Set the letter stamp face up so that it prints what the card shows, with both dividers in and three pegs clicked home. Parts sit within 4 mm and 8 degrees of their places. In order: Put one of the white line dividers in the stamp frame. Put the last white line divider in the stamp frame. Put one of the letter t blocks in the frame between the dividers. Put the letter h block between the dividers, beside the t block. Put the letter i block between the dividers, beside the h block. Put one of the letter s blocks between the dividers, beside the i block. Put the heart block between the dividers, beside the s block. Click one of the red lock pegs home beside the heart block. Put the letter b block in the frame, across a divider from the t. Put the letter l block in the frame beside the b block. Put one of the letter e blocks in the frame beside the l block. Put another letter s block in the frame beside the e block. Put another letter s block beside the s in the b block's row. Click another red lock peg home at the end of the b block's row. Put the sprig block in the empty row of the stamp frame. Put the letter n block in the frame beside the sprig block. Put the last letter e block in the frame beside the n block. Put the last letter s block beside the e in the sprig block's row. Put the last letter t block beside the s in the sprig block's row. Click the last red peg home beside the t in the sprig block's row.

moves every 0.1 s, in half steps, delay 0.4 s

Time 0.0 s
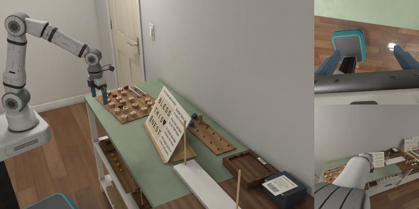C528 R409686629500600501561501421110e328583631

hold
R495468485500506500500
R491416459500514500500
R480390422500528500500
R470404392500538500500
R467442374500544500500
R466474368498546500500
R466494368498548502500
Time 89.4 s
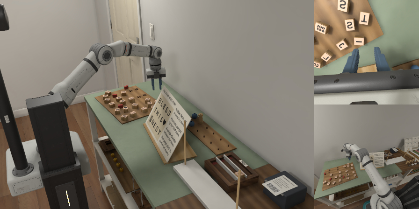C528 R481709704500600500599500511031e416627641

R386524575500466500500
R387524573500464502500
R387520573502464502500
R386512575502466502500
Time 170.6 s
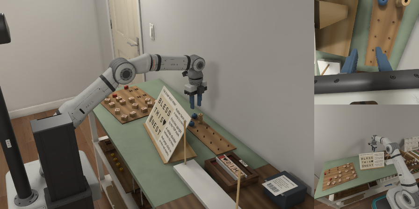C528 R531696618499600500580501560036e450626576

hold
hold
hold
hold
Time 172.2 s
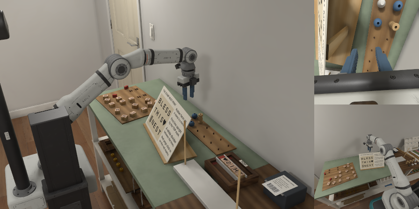C528 R523691637500600500578501563036e443627591

R401486585500484500500
R397502582500484502500
R394516578502486502500
R394528576502486500500
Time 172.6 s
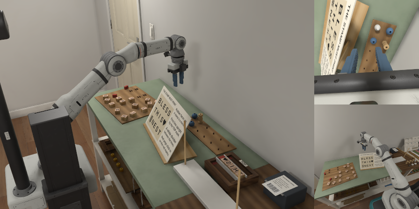C528 R510680656500600499570501571036e436626600

R391536574500484500500
R391544574500484500500
R391552572500484502500
R389554571500484502500
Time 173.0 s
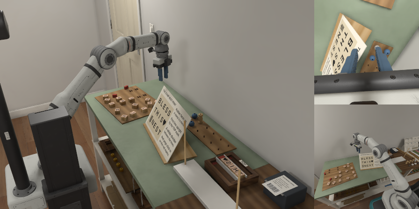C528 R489679673500600499562501578036e425619607

R386558569500484500500
R386562569502484500500
R386564569502484500500
R386562569500484502500
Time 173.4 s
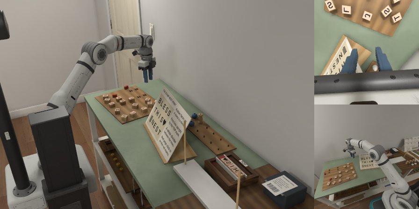C528 R467688688500600499553501585036e414617613

R386562569500486502500
R388558569500486500500
R390550568502484500500
R391542570502484500500
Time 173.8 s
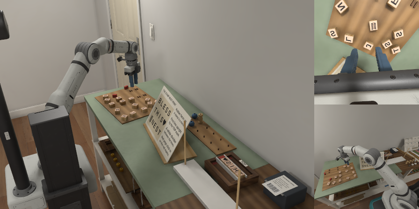C528 R447699700500600500545500589036e404619621

R389542571502484500500
R392546566500486500500
R412552552500488502500
R438552538500492502500
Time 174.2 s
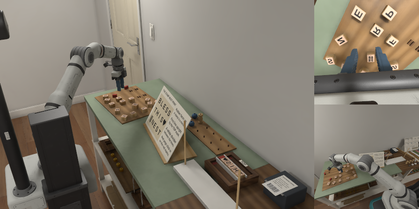C528 R422712716500600499534501594036e395628631

R469544520
R489534506502498500500
R500518500
hold
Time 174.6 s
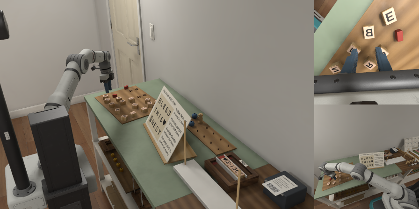C528 R400722729500600499524501597036e385641640

hold
hold
hold
hold
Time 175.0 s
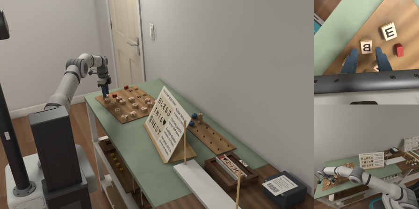C528 R396729731500600500522500598036e383646643

hold
R502500498
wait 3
R502514500
R502528500500502500500
